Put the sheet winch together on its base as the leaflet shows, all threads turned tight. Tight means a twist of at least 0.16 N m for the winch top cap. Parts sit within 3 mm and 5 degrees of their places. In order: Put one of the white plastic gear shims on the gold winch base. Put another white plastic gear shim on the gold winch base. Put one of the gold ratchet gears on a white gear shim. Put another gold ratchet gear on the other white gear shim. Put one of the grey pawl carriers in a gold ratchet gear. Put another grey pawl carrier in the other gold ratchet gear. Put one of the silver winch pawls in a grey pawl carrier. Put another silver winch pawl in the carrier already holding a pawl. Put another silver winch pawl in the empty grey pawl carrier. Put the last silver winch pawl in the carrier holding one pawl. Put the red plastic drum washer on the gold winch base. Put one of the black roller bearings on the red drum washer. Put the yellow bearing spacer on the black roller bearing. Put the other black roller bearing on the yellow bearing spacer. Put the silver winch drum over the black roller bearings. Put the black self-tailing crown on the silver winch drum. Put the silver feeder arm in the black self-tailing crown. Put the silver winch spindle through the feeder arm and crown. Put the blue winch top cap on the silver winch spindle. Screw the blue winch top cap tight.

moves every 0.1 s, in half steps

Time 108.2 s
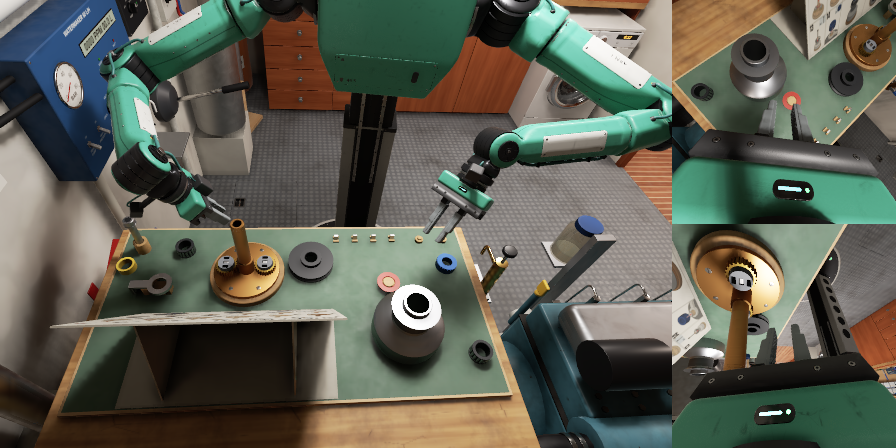C550 R448658389547584526451500587022e384614460 L559650369453577456431500573022e676599412

R578484568506522490500
R586492562505522488500
R591498561505522488500
R593508552505522488500
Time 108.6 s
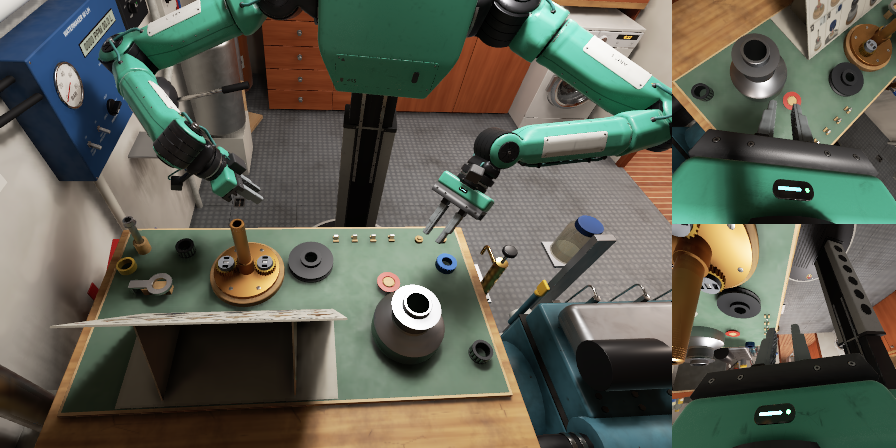C550 R466656402557579520467500594022e382612468 L559650369453577456431500573022e675599412

R595520538503522487500
R590538512502524489500
R581554489502524489500
R576564474502520489500
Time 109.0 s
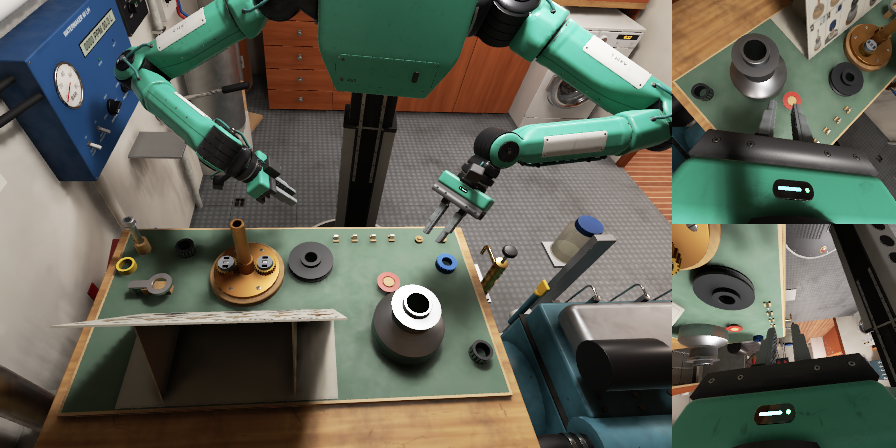C550 R485664406567574511484500599022e387623469 L559650369453577456431500573022e675599412

R576566471501516490500e557586486
R581560478498512493500
R581548489498510496500
R569532497
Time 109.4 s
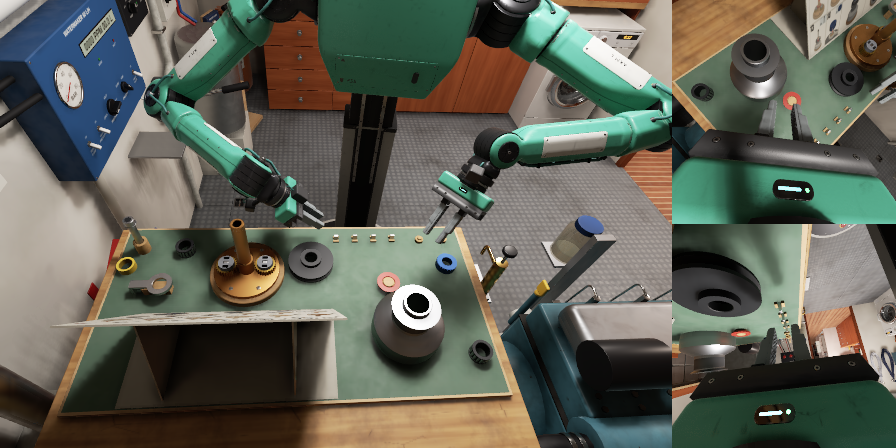C550 R501677401572570506493500600022e400640466 L559650369453577456431500573022e675600412

R548520502
R524508503
hold
hold
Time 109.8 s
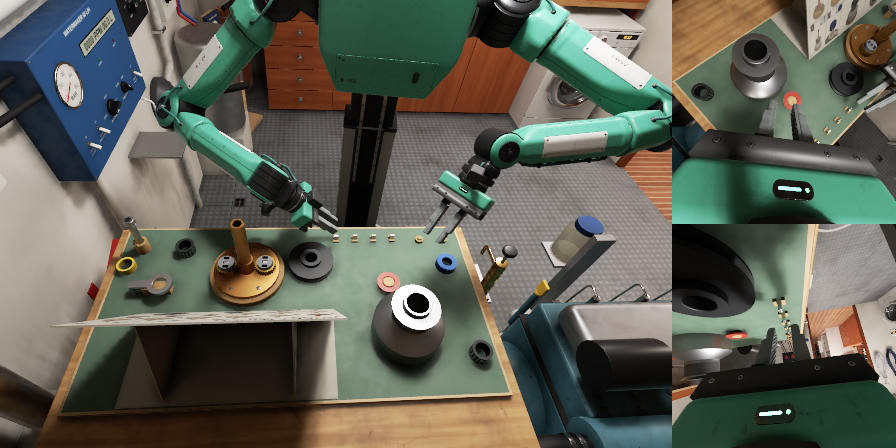C550 R510680401572569504494500600022e404644464 L559650369453577456431500573022e675600412

hold
R507512501
R513526501
R514532502
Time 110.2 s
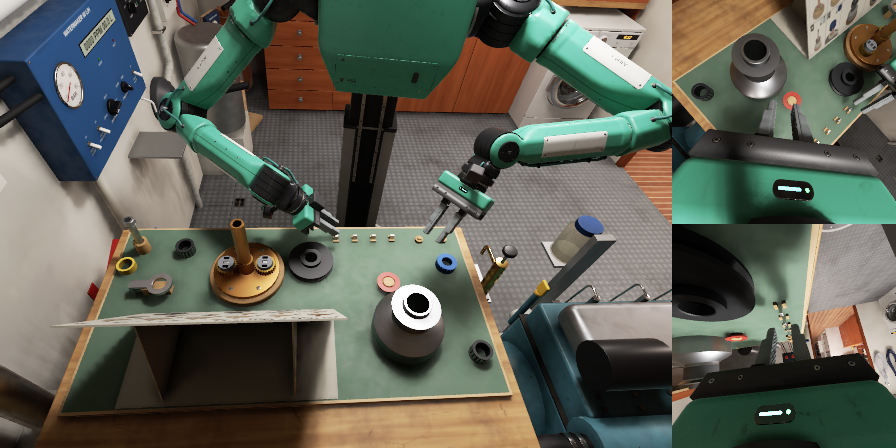C550 R511683400572569504494500600022e406646464 L559650369453577456431500573022e675600412

R511530502
R507526501
R502520501
R500510503
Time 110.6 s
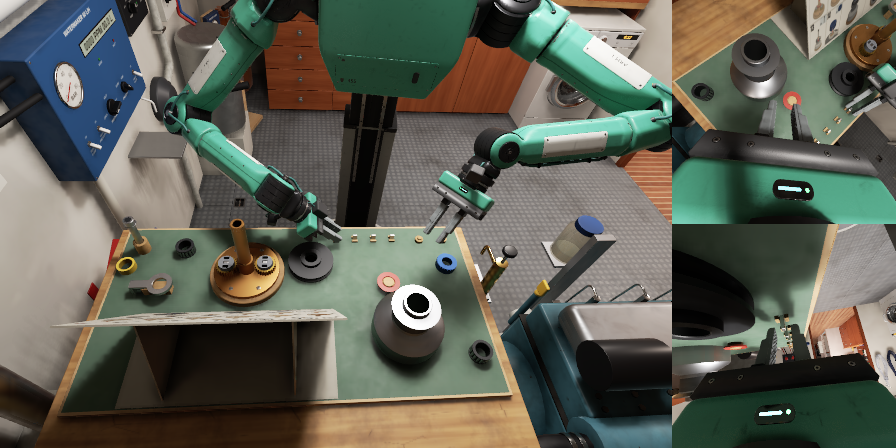C550 R513689400572569504494500600022e408648465 L559650369453577456431500573022e675600412

hold
hold
R500498500500500500478
hold
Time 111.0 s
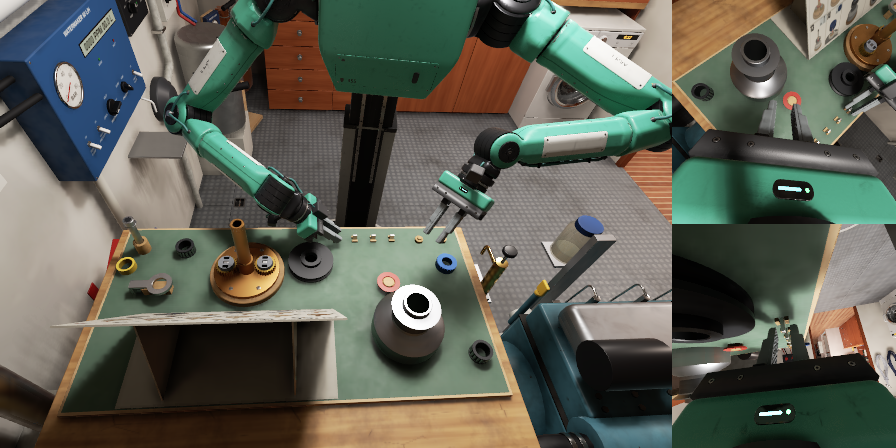C550 R513690400572569504494500600019e408648465 L559650369453577456431500573022e675600412

hold
hold
hold
hold
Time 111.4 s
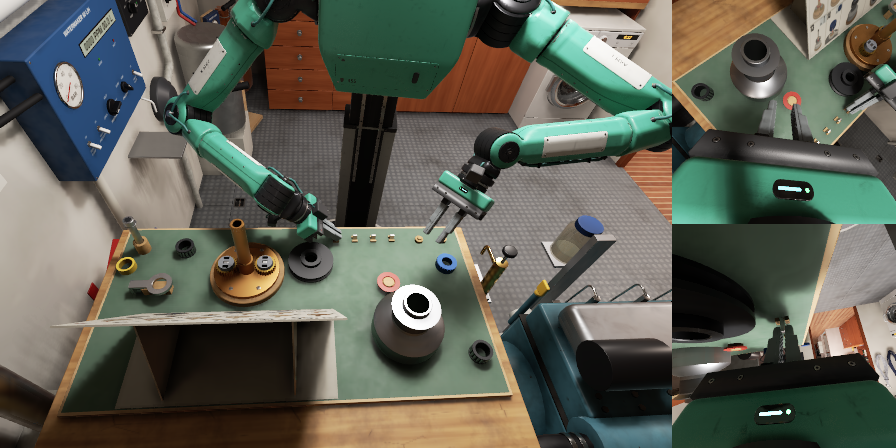C550 R513690400572569504494500600005e408648464 L559650369453577456431500573022e675600412

R500480503
R496460505
R472450510
R446446516
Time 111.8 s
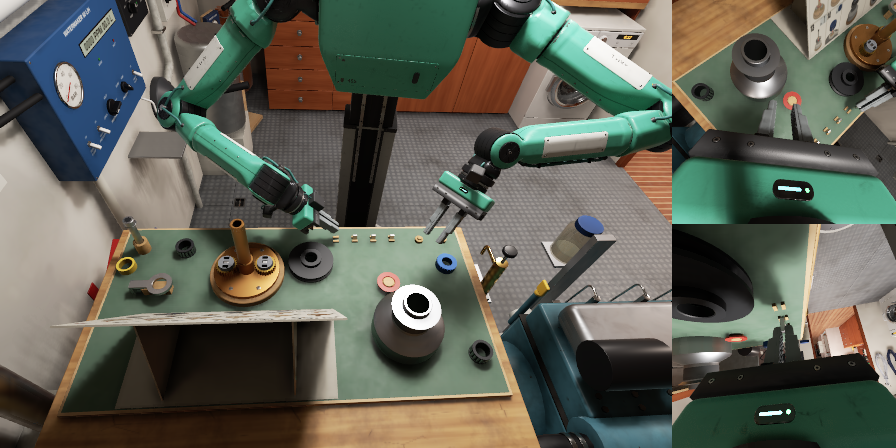C550 R510683401572570504494500600005e405645465 L559650369453577456431500573022e675600412

R426448523500500500500
R417452525
R412458519
R413466506
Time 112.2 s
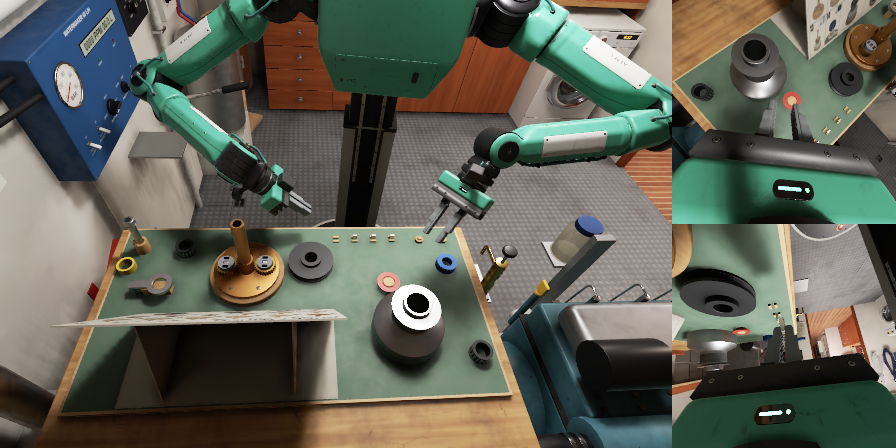C550 R490671405572570504495500600005e391629472 L559650369453577456431500573022e675600412

R410476493e462440525
R406484479
R409492471
R409496461
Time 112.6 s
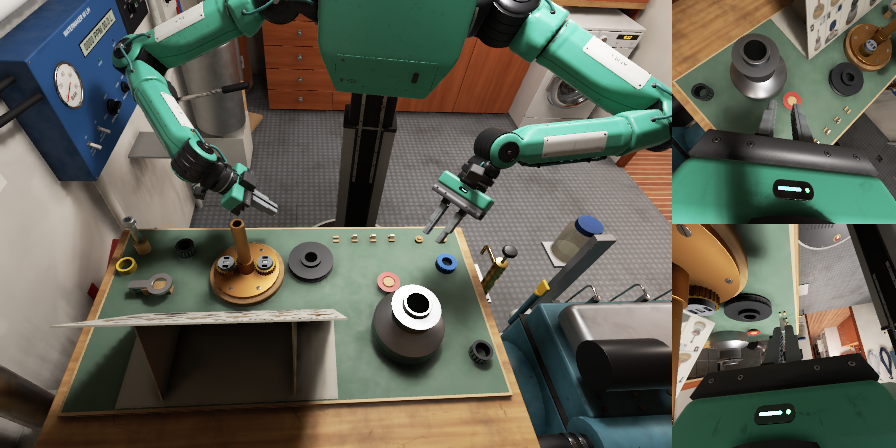C550 R470669400572569504494500600005e383617477 L559650369453577456431500573022e675600412

R413498456
R416498453
R425496445
R430496434
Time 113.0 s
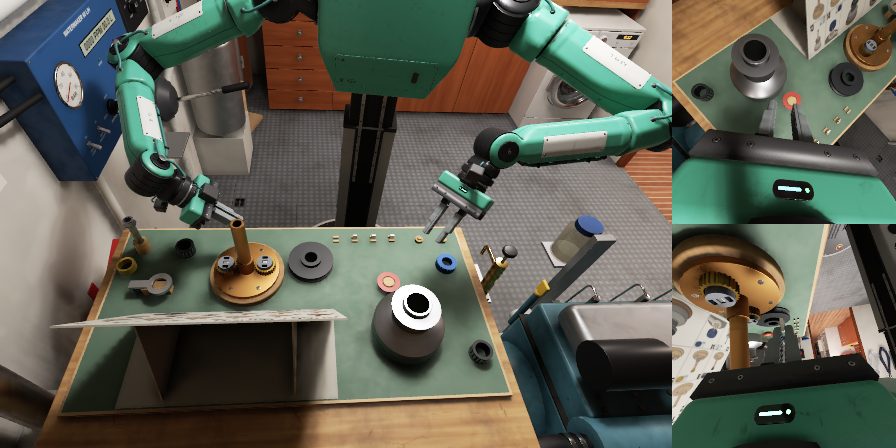C550 R451668388572569504494500600005e382615474 L559650369453577456431500573022e675600412

R443496426
R451496420
R459496422
R470500434
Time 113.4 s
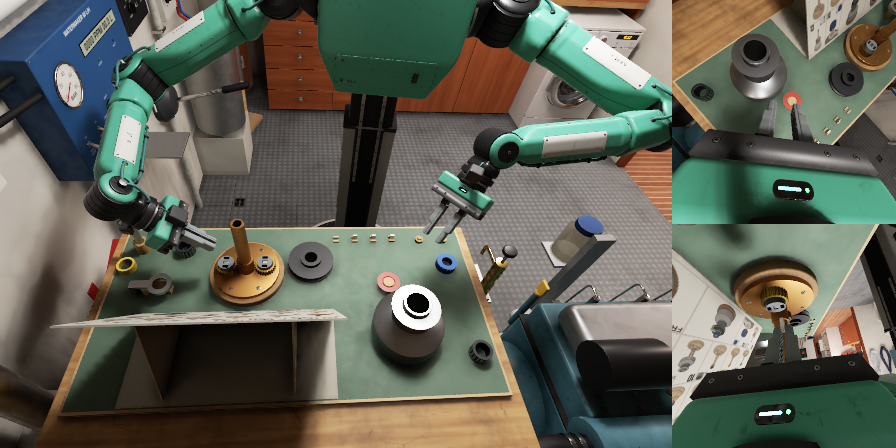C550 R440668370572569504494500600005e387621462 L559650369453577456431500573022e675600412

R490512462
R509522489
R513516501
hold
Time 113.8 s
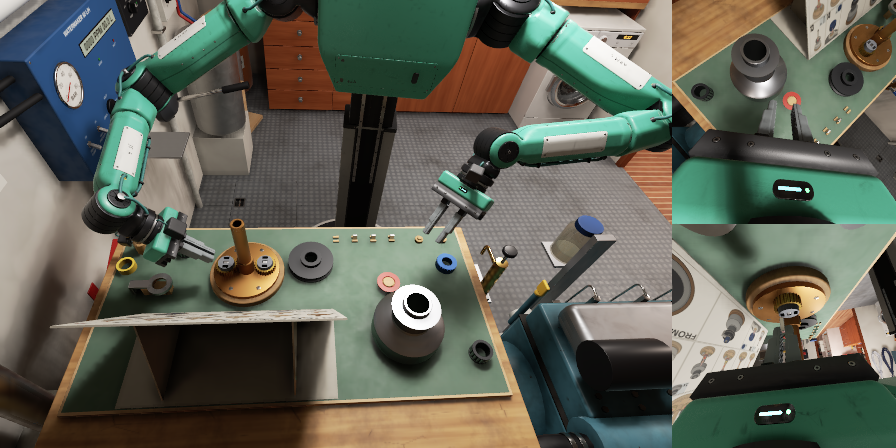C550 R441671367572569504494500600005e390624457 L559650369453577456431500573022e675600412

hold
hold
R516502503
R531506504
R537506503
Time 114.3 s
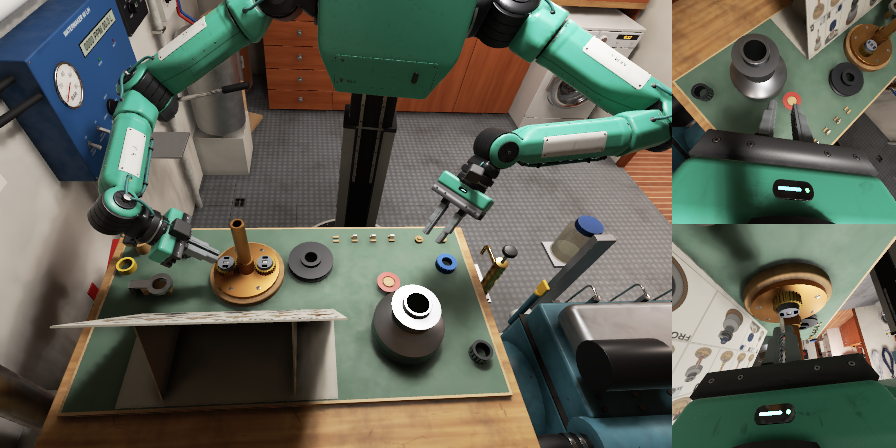C550 R443672367572570504494500600005e390625457 L559650369453577456431500573022e675600412

R533506502
R519510503
R506514502
R500516503
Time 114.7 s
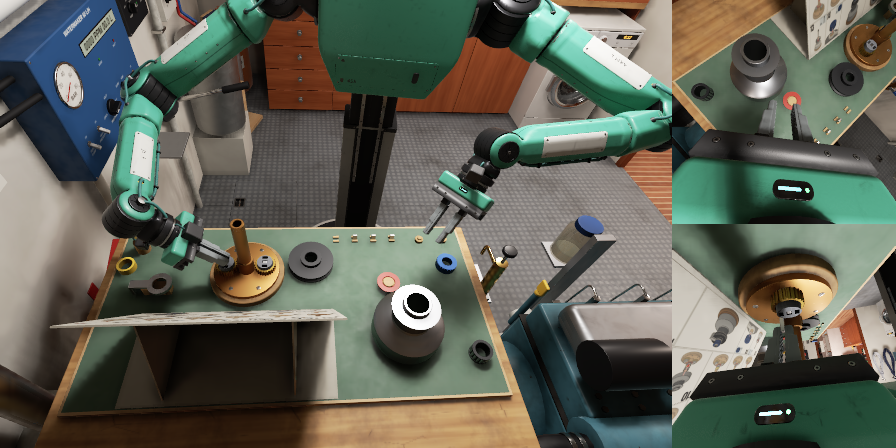C550 R449675367572570504494500600005e392627457 L559650369453577456431500573022e675600412

R500514503
hold
R502500501
hold
hold
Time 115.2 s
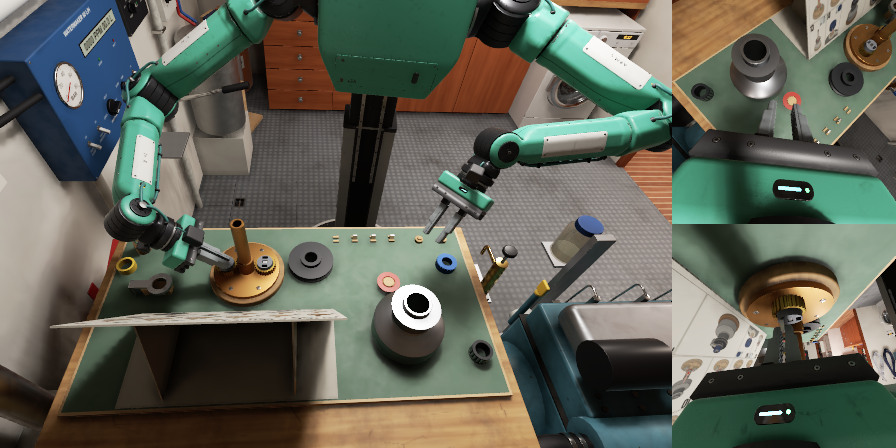C550 R448677367572570504494500600005e392628456 L559650369453577456431500573022e675600412

R500506503
R500512503500500500510
R502508501500500500508
hold
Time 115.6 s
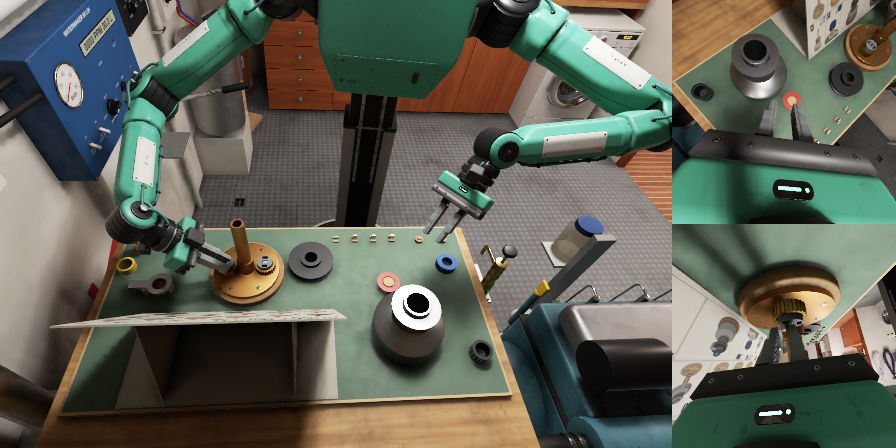C550 R449679367572569504494500600013e393628456 L559650369453577456431500573022e675600412

hold
hold
hold
R487482502500500500503
R476466506
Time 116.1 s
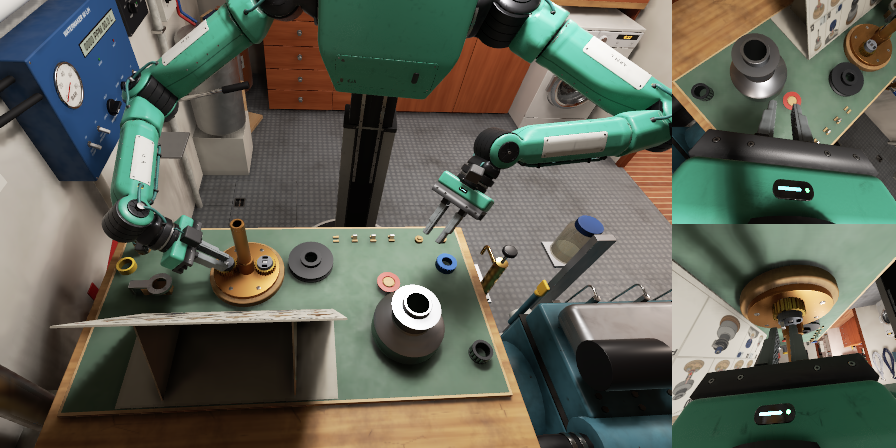C550 R447676367572569504494500600016e392628456 L559650369453577456431500573022e675600412

R485464529
R502472558
R524486579
R540500594500500500506
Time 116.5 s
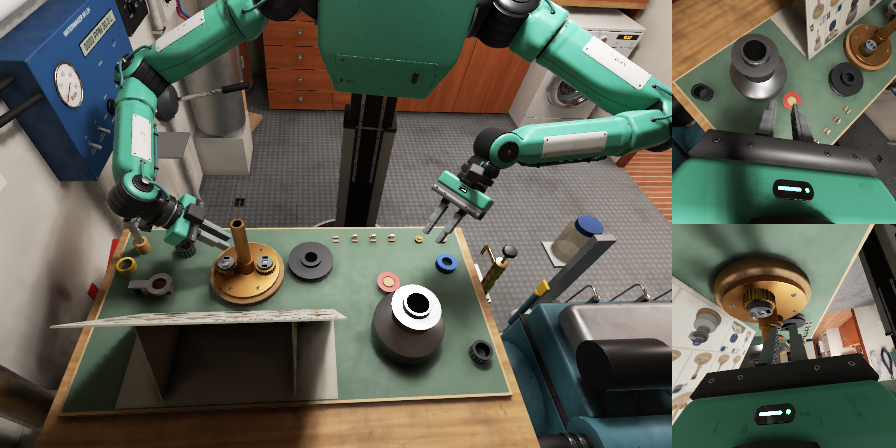C550 R449672381572570504495500600022e386621466 L559650369453577456431500573022e675600412

R548506597
R549506596
R550506594
R553506594
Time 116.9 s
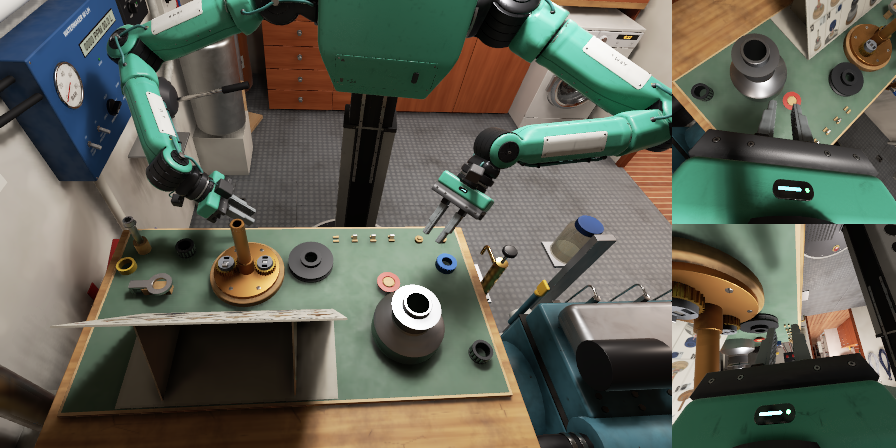C550 R460674402572570504495500600022e381612479 L559650369453577456431500573022e675600412

R566508579
R582510561500498500500
R594510529
R602508502
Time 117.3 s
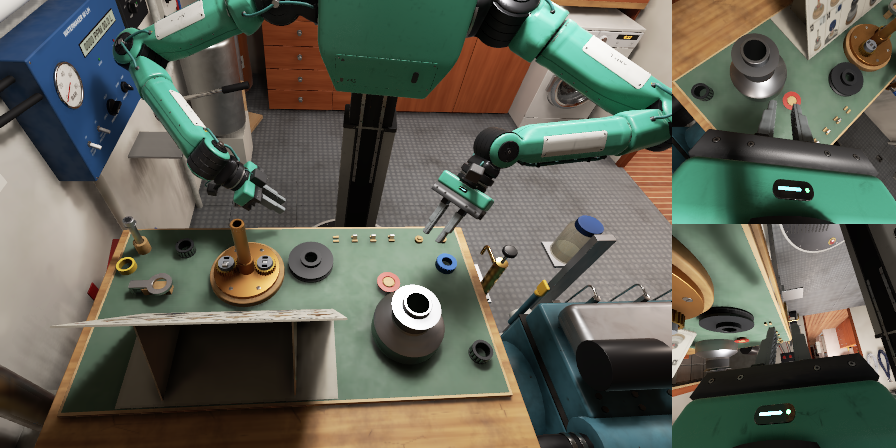C550 R478676412572570504494500600022e382615482 L559650369453577456431500573022e675600412

R604508485
R605508477
R603508476
R602508478
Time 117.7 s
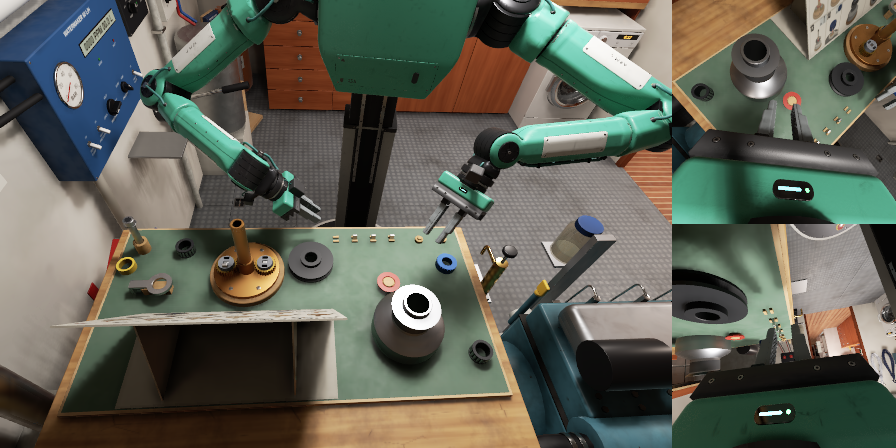C550 R501679406572570505494500600022e395635472 L559650369453577456431500573022e675600412

R602508478
R596508478e579568452
R575506484
R555504489
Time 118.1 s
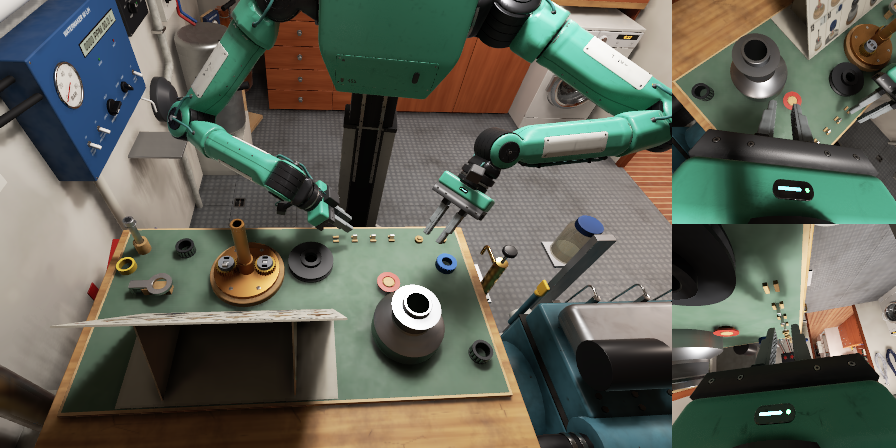C550 R521680402572570505494500600022e411649462 L559650369453577456431500573022e675600412

R527500497
R506498500
hold
hold
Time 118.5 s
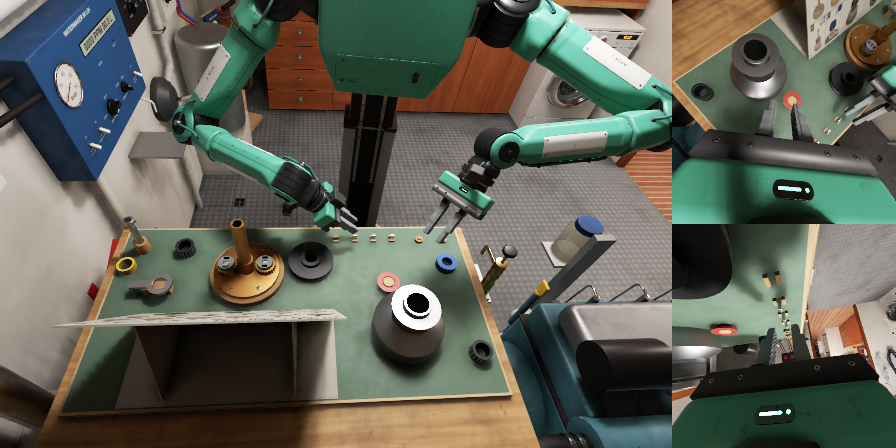C550 R523680401572570505494500600022e414651460 L559650369453577456431500573022e675600412

hold
hold
R506512502
R511526502500502500500
R513532503
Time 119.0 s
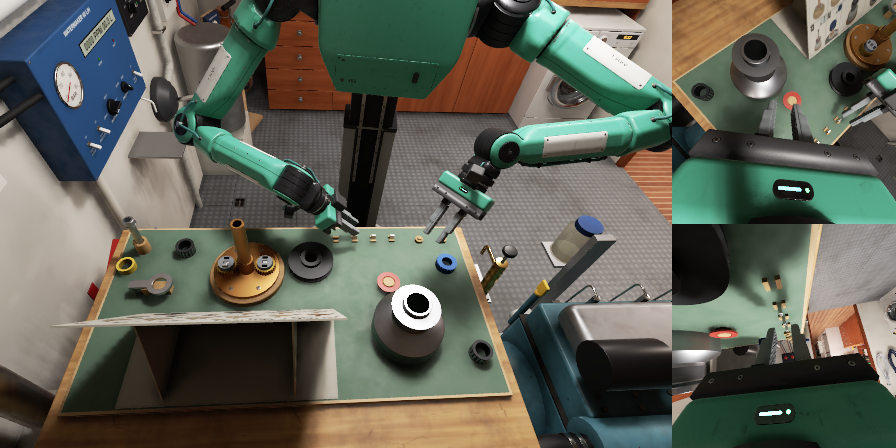C550 R524682401572570505494500600022e415652460 L559650369453577456431500573022e675600412

R510532501
R506526502
R503520503
hold
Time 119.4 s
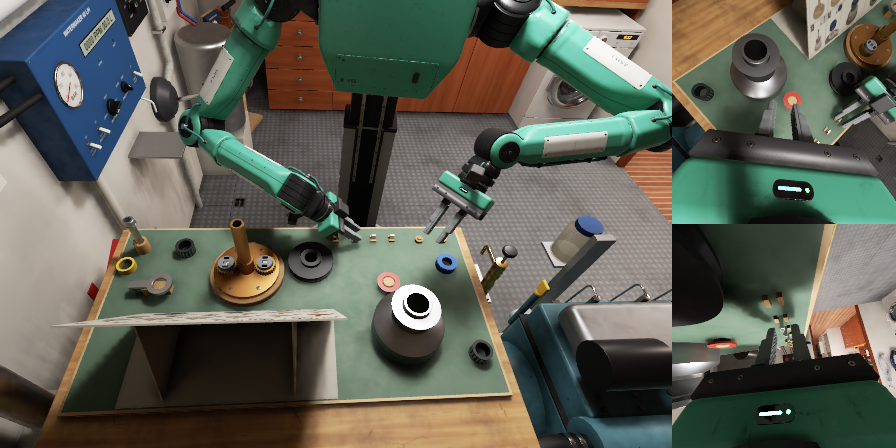C550 R526690401572570504495500600022e417654461 L559650369453577456431500573022e675600412

R499502502
R499498502500500500478
hold
hold
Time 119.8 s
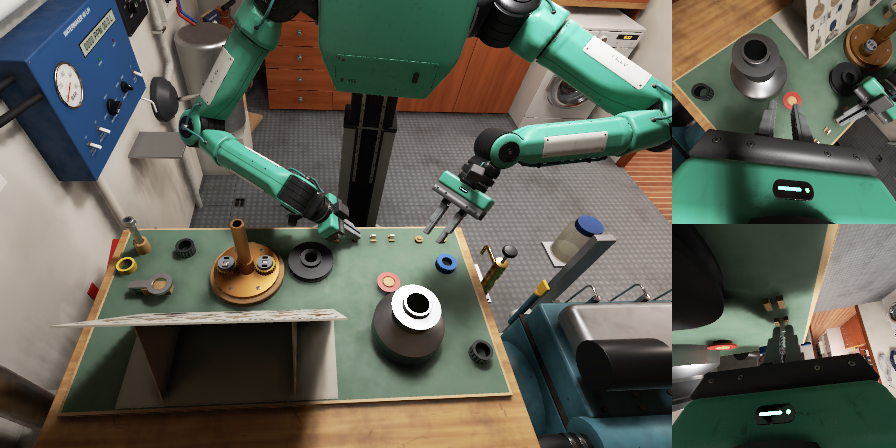C550 R526690401572570504495500600005e417654461 L559650369453577456431500573022e675600412

hold
hold
hold
R499478502
R493456505
